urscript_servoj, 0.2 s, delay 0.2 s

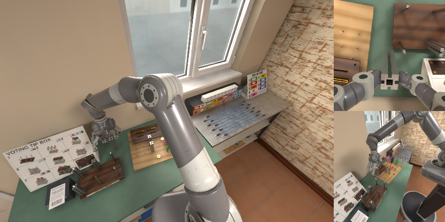R joints -19 42 32 87 -42 68 -69, 518 408 286, -1 1 -100, -31 95 2, 17, tips 0 -21 175, 30 94 176, 0 19 177, -30 100 174. Torso joints 870. Base. Camera 21 144 963, 71 -11 -70, -16 -99 0
servoj([-0.3388, 0.7330, 0.5591, 1.5222, -0.7367, 1.1811, -1.2032])
rq_move(227)
set_thumb([0.000, -0.021, 0.175])
set_index([0.030, 0.094, 0.176])
set_middle([0.000, 0.019, 0.177])
set_ring([-0.030, 0.100, 0.174])
set_torso([0.870])
set_base([0.000, 0.000, 0.0000])

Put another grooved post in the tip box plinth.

servoj([-0.4039, 0.7428, 0.5662, 1.4686, -0.7473, 1.2232, -1.1857])
rq_move(251)
set_thumb([0.000, -0.001, 0.166])
set_index([0.030, 0.095, 0.176])
set_middle([0.000, -0.013, 0.162])
set_ring([-0.030, 0.095, 0.176])
set_base([0.000, 0.000, 0.0001])
